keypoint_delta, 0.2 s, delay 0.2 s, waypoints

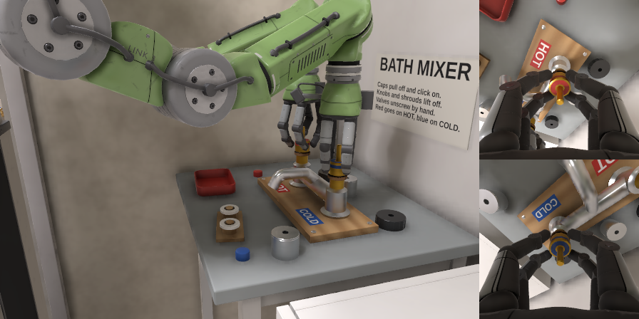R 177 224 668, 0 100 0, 34 0 94, 24, tips 18 -20 146, 18 20 147, -18 20 146, -18 -20 146. L 137 223 822, 0 100 0, 72 0 69, 19, tips 19 17 146, 18 -18 146, -18 -14 146, -18 16 146. Base. Camera 341, -1 30 95, 100 2 0

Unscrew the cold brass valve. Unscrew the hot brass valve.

R501499500471501522529501480t500500500i500500500m500500500r500500500 L500501501516500471485499527t500500500i500500500m500500500r500500500 B500500500
